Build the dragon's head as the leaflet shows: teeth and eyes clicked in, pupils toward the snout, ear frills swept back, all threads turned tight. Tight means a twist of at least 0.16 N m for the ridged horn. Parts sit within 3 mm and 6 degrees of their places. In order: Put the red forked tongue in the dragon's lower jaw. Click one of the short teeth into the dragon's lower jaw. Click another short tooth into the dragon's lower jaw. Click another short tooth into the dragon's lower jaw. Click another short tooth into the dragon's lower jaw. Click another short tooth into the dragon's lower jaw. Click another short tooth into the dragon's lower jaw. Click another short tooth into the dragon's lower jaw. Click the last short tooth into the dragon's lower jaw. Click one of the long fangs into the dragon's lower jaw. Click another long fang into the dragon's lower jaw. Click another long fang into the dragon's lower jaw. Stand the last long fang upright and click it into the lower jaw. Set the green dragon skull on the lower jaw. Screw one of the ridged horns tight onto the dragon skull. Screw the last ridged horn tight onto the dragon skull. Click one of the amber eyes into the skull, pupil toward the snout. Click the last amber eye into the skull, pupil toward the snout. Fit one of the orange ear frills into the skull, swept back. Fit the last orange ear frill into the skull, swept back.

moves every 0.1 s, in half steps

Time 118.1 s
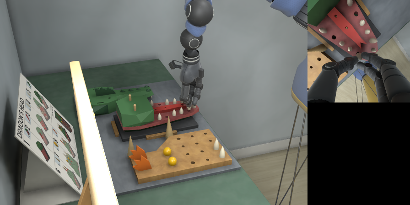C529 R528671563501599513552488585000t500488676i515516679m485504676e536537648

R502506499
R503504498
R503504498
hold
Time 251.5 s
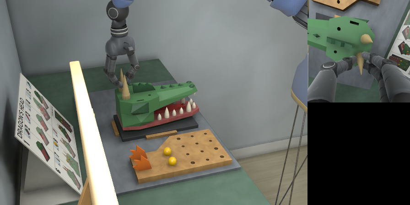C529 R466647564499600500409499458010t500484676i515517678m485517678e536535645

R502496496500550500500
R502496496502550499500e491514496
R502496496502546499500
R502496496500528500500
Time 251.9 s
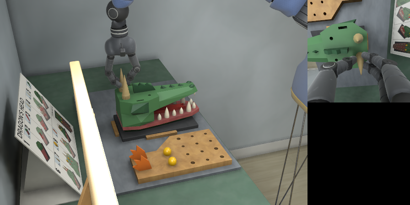C529 R466647564499600500400500491010t500484676i515516678m485517678e534538646

R503496498500510500500
R503496498
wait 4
R504496495
hold
hold
Rt500516493i500487495m500487495
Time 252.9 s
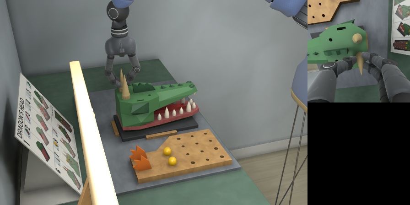C529 R466647563499600501400499493011t500484676i515517678m485518678e534538646

Rt500506498i500496499m500495499
Rt500499500i500501500m500501500
R503496498t500498500i500502500m500502500
Rt500497500i500503500m500503500
Rt500496500i500504500m500504500
hold
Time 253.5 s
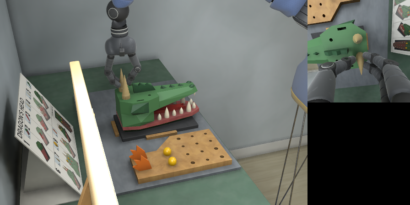C529 R466647563500600500400500493019t500480677i515521678m485521678e534538646

Rm500503500
Ri500500499
Rt500498500i500499500m500499500
R503498498500498500500i500499500m500499500
R502496499500484500500i500500501
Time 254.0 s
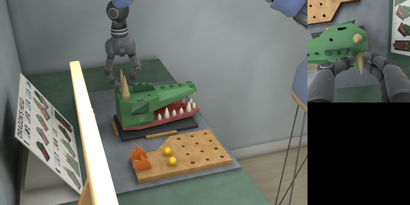C529 R466647563500600500400500491022t500477677i515521678m485522678e534538646

R502496499500466500500i500501500
R503494501500436500500e505484490
R503496501500412500500
R501496502500402500500e510476485
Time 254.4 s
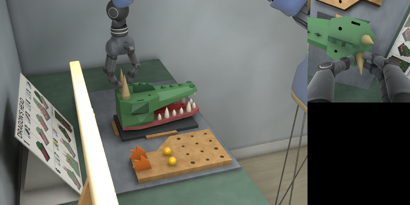C529 R466647564500600500418500443023t500477677i515522678m485522678e536535645

R499498503500402500500
R498496501500416500500
R500498500500434500500e503486486
R502498499500462500500
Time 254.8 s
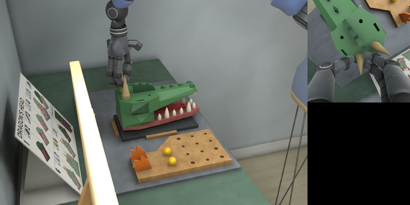C529 R465647564500600500461500408023t500477677i515522678m485522678e538530642

hold
hold
hold
hold
Rt500504500i500496500m500495500
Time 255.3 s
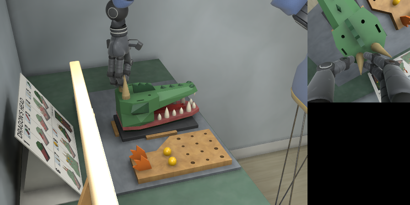C529 R465647564500600500463500407023t500477677i515522678m485522678e538529642

Rt500505500i500495500m500494500
R501498497t500505500
Rt500505500i500495500m500500499
Rt500501500i500495500
Ri500499500m500498499
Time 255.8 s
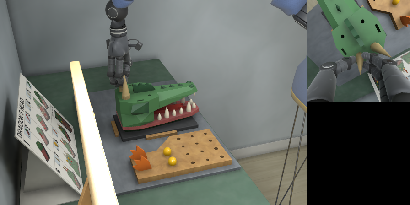C529 R465647564500600500463500407014t500482677i515517679m485520678e538529642

Rt500509496i500494497m500490497
Rt500516493i500489495m500486496
R503498498500504500500t500517493i500488495m500487496
R503496498500520500500
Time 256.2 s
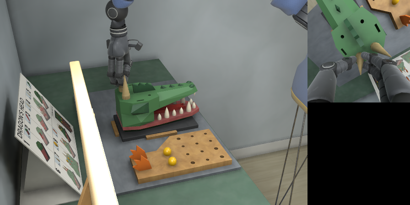C529 R465647564500600500460500408010t500483676i515515677m485517678e538529642

R503496498500538500500i500490496
R503496498500548500500t500516493m500487495
R502498496501552502500i500489496e491516501
R502498496503552501500t500517492i500488495m500485494
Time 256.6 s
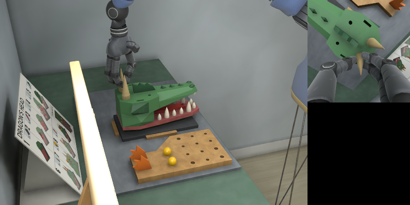C529 R465647564499600500431500428010t500484676i515515677m485517678e537532644

R504496495502550499500t500519491i500487495
R502498496500550500500t500520490i500486494m500483493
R503498498500550500500t500522490i500485494m500482493e491516505
R503498498500550500500
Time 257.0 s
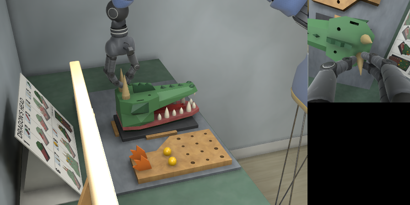C529 R465647564500600500409500458010t500484676i515515677m485517678e536535645

R504498495500550500500t500521490
R504498495500550500500
R502498496502546499500e492514498
R502498496502530499500
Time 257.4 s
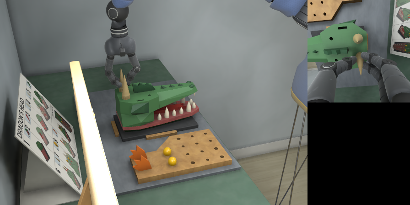C529 R465647563500600500400500491010t500484676i515515677m485517678e534538646

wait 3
Rt500511496i500492497m500491497
R504498500t500501500i500499500m500499500
Rt500498500i500502500m500502500
Rt500497500i500503500m500503500
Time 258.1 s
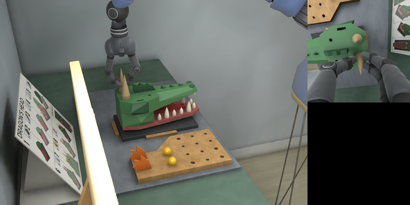C529 R466647563500600500400500493012t500483677i515516678m485518678e534538646

Rt500496500i500504500m500503500
Rm500503500
Ri500503500m500503500
Ri500503500
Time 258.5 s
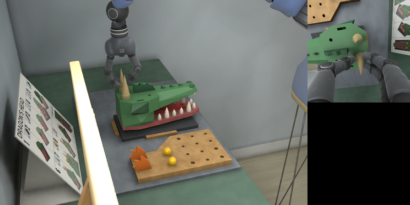C529 R466647564500600501400500493020t500479677i515520677m485522678e534538646

Rm500500499
Ri500501500m500499500
R502496499500492500500t500499500
R502496499500476500500t500498500
R502494499500450500500
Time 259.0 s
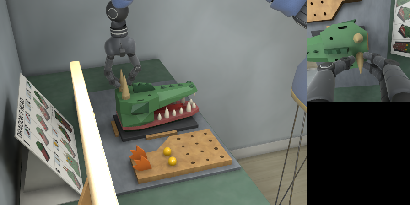C529 R466647564500600501401500485021t500478677i515521678m485521678e534538646

R503496501500422500500m500501500e508482490
R501496502500406500500
R501496502500400500500i500501500e510476485
R500496500500408500500
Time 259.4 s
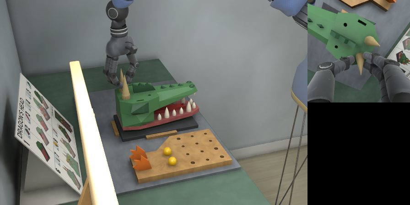C529 R465647564500600500430500429023t500477677i515522678m485522678e537533643

R500498500500424500500
R500500500500448500500e501490490
R501498497500476500500
R503496498
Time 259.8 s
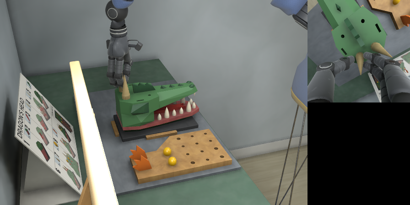C529 R465647564500600500463500407023t500477677i515522678m485522678e538529642

hold
hold
hold
Rt500504500i500497500m500496500
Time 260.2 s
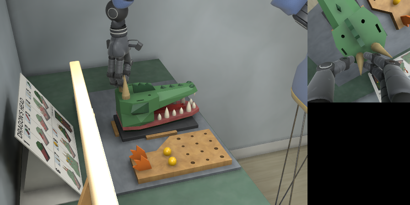C529 R465647564500600500463500407023t500477677i515522678m485522678e538529642

Rt500505500i500496500m500495500
R502496499t500505500
Rt500505500i500496500m500499500
R502496499t500505500i500496500m500501500
Rt500501500i500501500m500499500
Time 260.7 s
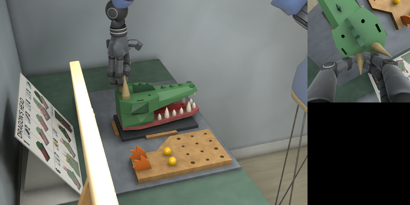C529 R465647564500600500463500407014t500483677i515519678m485520678e538529642

Rt500508496i500494498m500491497
Rt500515493i500488495m500486495
R502496496500504500500t500515493i500487495
R503496498500520500500t500515494m500488496
R503496498500538500500t500516493m500488496
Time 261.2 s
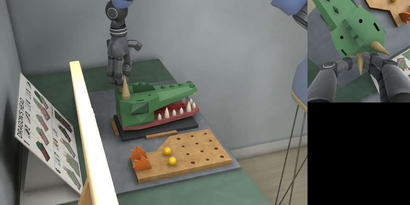C529 R465647564500600500454500411010t500485676i515517677m485517678e538530642

R503496498500548500500i500488496
R504496495500550500500m500487495e492516502
R504496495501552502500t500517492i500487495m500486495
R504496495501552502500t500518492
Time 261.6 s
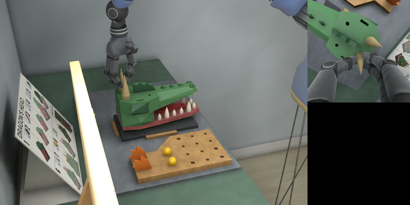C529 R465647564500600501424500435010t500485676i515517677m485517678e537533644

R502496496500550500500t500519491i500486494m500485494
R502496496500550500500t500521489i500484493m500483493
R502496496500550500500e492516502
R502496496500550500500
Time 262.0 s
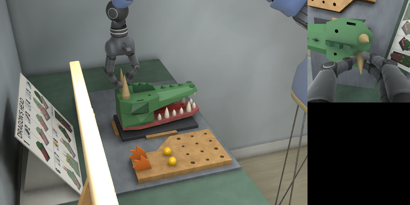C529 R466647564500600500406500466010t500485676i515516677m485517678e535536645

R502496496500550500500t500521490
R502496496500546500500
R502496496500530500500e495508499
R502498499500494500500
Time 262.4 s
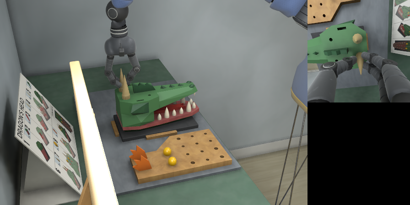C529 R466647564500600500400500491009t500485676i515516677m485517678e534539646

hold
hold
hold
hold
R503496498500504500500
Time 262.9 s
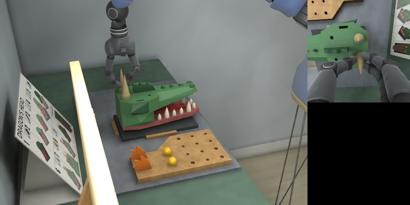C529 R466647564500600500401500486009t500485676i515516677m485517678e534538646

R503496498500510500500
R503496498500512500500
R503496498500510500500
hold
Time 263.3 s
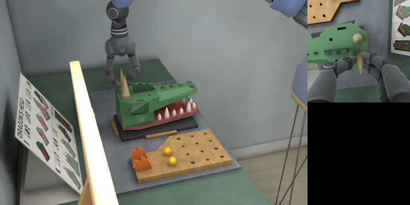C529 R466647564500600499400500492009t500485676i515516677m485517678e534539647

hold
R501480497t500516493i500488496m500487496
R501458497t500506498i500496499m500496499e511470484
R501430497t500499500i500501500m500501500e525442476
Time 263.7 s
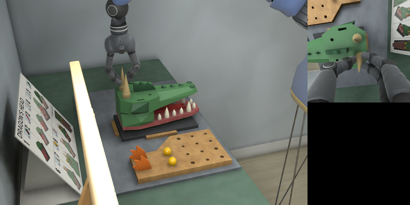C529 R466643564500600500400500493009t500483677i515515677m485514677e535536646

R501408495501498502500t500499499i500503500m500504500e528438476
R513414483500480500500t500493500i500507500m500508500e522450475
R521436469502460499500t500489501i500509501m500509501
R529460455502444499500
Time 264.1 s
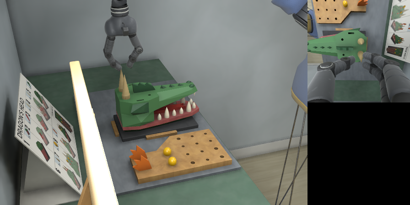C529 R468627559500600500404500473023t500477676i515522677m485522678e541524641

R534478447500436500500i500505501
R536490448500432500500m500502500e505480469
R536494451500432500500t500499500e506478466
R533496454500434500500e507480468
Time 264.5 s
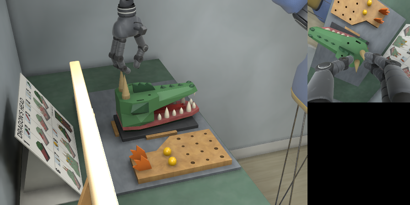C529 R475626549500600500428500430029t500474677i515525678m485525678e543518634

R532498455499434498500e505484469
R530498456499432498500e497496476
R528498457500432500500e496500477
R527498460500434500500e499494475
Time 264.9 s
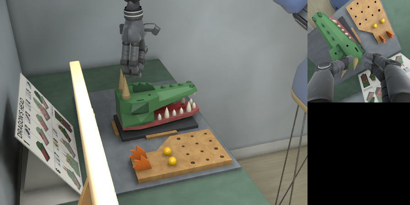C529 R481626540500600500470500404029t500473677i515525678m485525678e544515629

R527496460500434500500e506486471
R527496460499432498500e508482470
R529498459499432498500e507484468
R527498460500434500500e508484470
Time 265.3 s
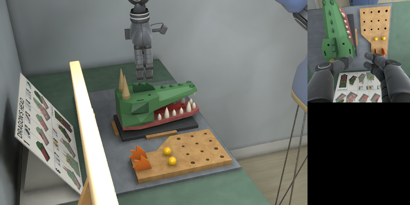C529 R486626532500600500520500402029t500473677i515525678m485525678e547511622

R528500462500434500500e509486469
R528500462500432500500e509486469
R527502460500432500500e508486467
R526504459500434500500e507486465
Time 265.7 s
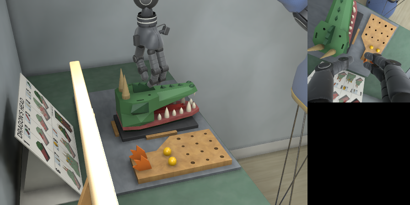C529 R492627524500600501564501423029t500473677i515525678m485525678e549507615

R528508457499434498500e507488465
R529512459499432498500e507490465
R529514459498432501500e507492465
R529518459498434501500e506494464
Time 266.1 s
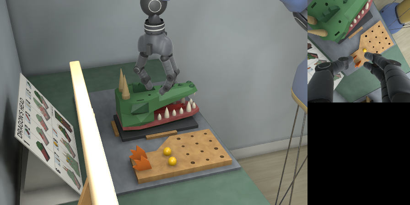C529 R497630515500600500593500464029t500473677i515525678m485525678e552504607

R529526459500434500500e502498461
R527538460499432498500e498504457
R526550461499434498500
R522570471498446501500e471532471
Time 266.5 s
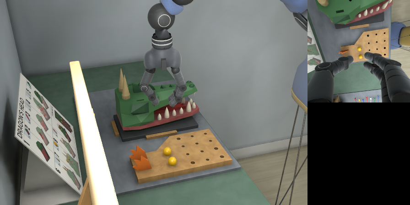C529 R503640507500600501599500511029t500473677i515525678m485525678e552503598

R515590479498462501500e455550480
R508604490498480501500e445564486
R505608497e432584499
R504606500e432590503
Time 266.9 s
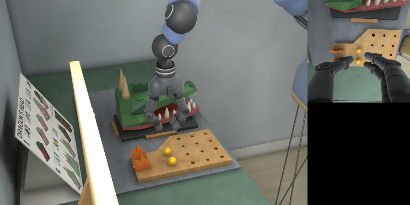C529 R504662506500600500597500524029t500473677i515525678m485525678e542516595

R503602501500500500500e445578493
R503590498e454572490
R504574495e453578503
R503554498e461566509
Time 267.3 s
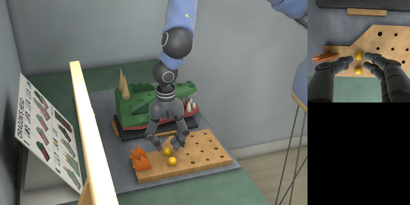C529 R504681505501600501597499524029t500473677i515525678m485525678e531532594

R501536502e478540502
R502518499
hold
hold
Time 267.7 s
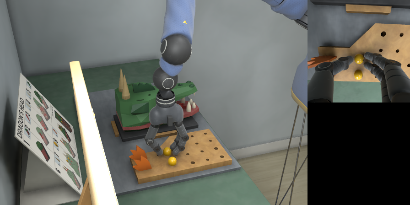C529 R504684506500600500597500524029t500473677i515525678m485525678e529537594

hold
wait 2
R502498499
R503500501
hold
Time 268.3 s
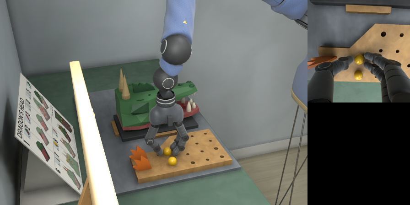C529 R504685506500600500597500524029t500473677i515525678m485525678e529537594

R502498499
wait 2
R501496497t500505500i500495500m500495500
R498496497
Rt500505500i500495500m500495500
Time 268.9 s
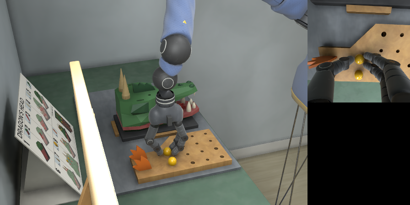C529 R503684506500600500597500524023t500477677i515522678m485522678e529537594

Rt500505500i500495500m500495500
Rt500501500i500499500m500495500
Rt500502500m500499500
Rt500505498i500496499m500497499
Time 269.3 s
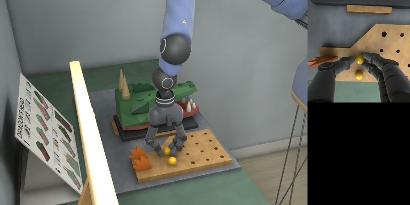C529 R503684506500600500597500524019t500479677i515520678m485520678e529537594

Rt500509497i500494498m500495498
Rt500508497m500495498
R503496498t500508497i500494498m500495498
R503494498
R502490499
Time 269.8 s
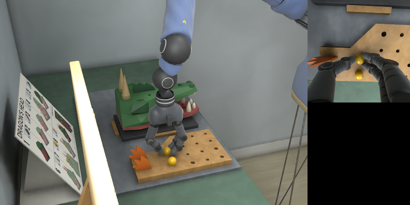C529 R503684506500600500597500524018t500480677i515520678m485519678e529537594

R502482499m500494498
R502472499
R502456496
R502440496t500508497i500493498
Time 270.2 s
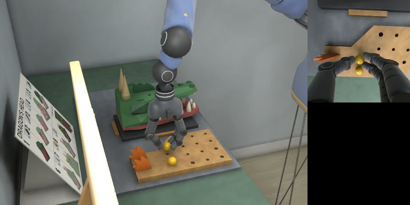C529 R503677505500600500597500524018t500480677i515520678m485519678e530533595

R502418499e526454512
R500402500e534444514
R501394502t500509497m500493498e536444518
R500396507t500510497i500492498e535448519
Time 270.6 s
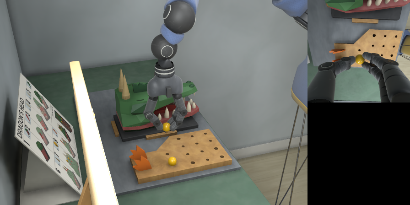C529 R503657506500600500597500524017t500480677i515520678m485519678e537522599

R494406522i500492497m500492497e532452530
R490420541e529460541
R482436564t500510496e527468556
R477450582500498500500e523476566
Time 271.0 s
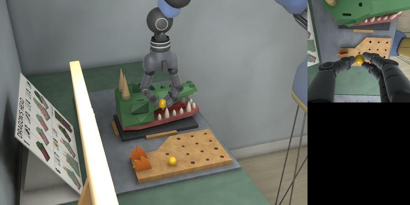C529 R500641517500600500597500524017t500480677i515519678m485519678e544512609

R474466593e519484570
R473478595502498499500e514496573
R472488598502498499500e497522584
R472494598e495526585
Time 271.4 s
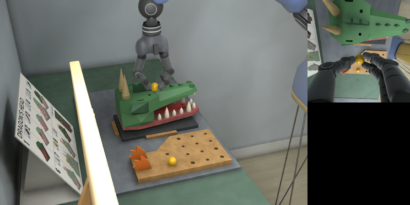C529 R493637538500600499597500526017t500480677i515520678m485519678e547511626

R472498601e493532586
R474498597503498501500e495536585
R475498594e502528573
R475498590e511518561
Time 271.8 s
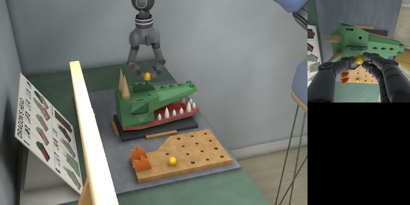C529 R487638559500600500596500527017t500480677i515520678m485519678e548517644

R478500576e501532560
R485508560502498499500e492540554
R490524538
R496538516
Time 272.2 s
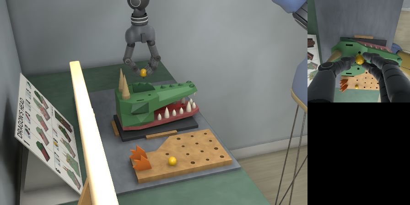C529 R484641571501600500596499528017t500480677i515520678m485519678e548523655

R501540502501500502500
R503530498
R504514500
hold
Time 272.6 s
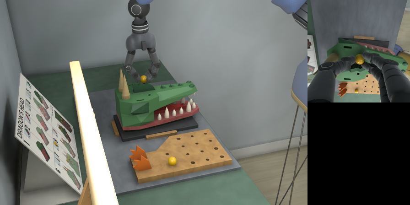C529 R484647571500600500596500528017t500480677i515520678m485519678e545527656

hold
hold
hold
hold
R501502497500506500500
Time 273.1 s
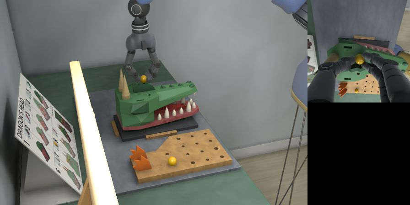C529 R484647571500600500596500527017t500480677i515520678m485519678e545527656

R501506497500512500500
R502508499500510500500
R503506498
R503504498
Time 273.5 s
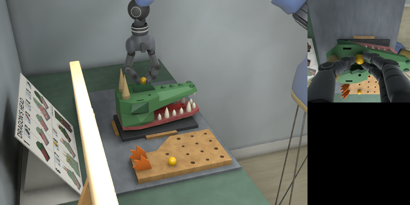C529 R484649571500600500598500522017t500480677i515520678m485519678e544528656

R503504498
hold
hold
hold
